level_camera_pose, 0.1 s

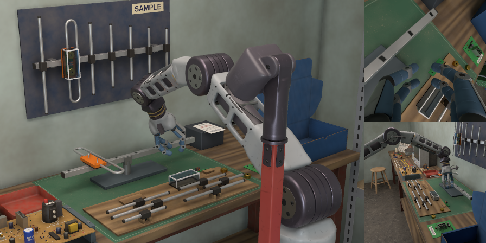R -26 705 1883, 37 88 29, 93 -34 -14, 25, tips 18 -21 147, 18 20 147, -18 20 147, -18 -20 147. Base. Camera 806, 0 31 95, 100 0 0
R493676721537588529593466486025t500500500i500500500m500500500r500500500 B500500500

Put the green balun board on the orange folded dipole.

R501679724547586520584462462026
